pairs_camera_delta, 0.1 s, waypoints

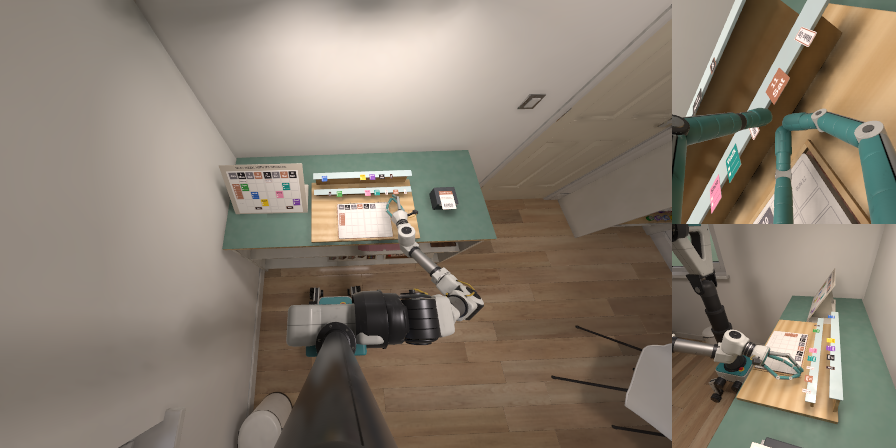R 322 -142 1273, -4 -68 73, 2 73 68, 8, tips 0 -19 199, 6 2 198, -5 2 198. Base. Camera 1194, -1 -38 -93

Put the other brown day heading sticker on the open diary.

position x=+19 y=-1 z=+5 rotation rx=+10.3 ry=-0.3 rz=+0.7 grip=-3 index index_x=-3 index_y=-1 index_z=-1 middle middle_x=+2 middle_y=-1 middle_z=-1 | base forward=+0 left=+0 turn_left=+0.0
